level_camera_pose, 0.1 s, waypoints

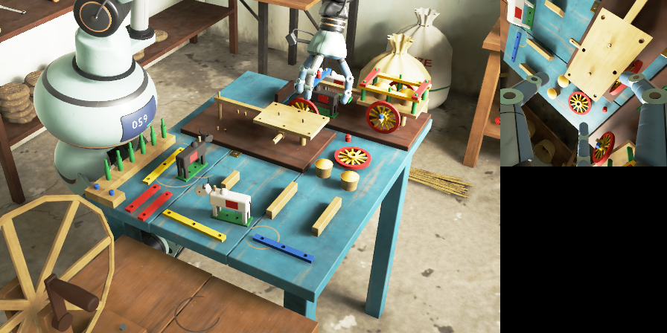R 158 696 1275, -19 91 -36, 44 41 80, 117, tips 0 -65 147, 58 34 147, -58 33 146. Base. Camera 849, 0 58 81, 100 1 0
R539674569481591464544541580117t500500500i500500500m500500500 B500500500

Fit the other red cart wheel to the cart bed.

R548674561478587456541550576106t500506501i491494501m509495501
